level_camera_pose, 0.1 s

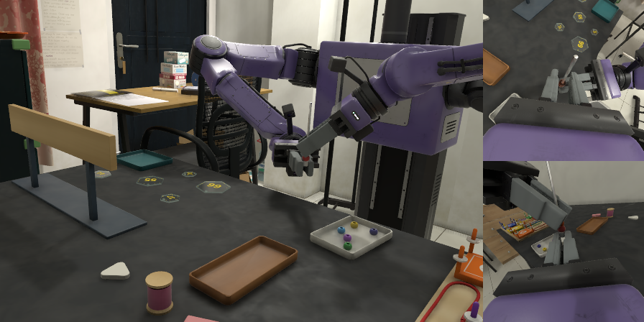R 129 235 751, 5 0 -100, -100 0 -5, 9. L 128 190 743, -72 67 19, 24 -2 97, 23. Camera 320, 1 29 96, 100 -4 0
R532559438505500400400500495009 L532547436428567519524498597023

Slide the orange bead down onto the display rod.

R532559438505500400400500495000 L532547436428567519524498597028
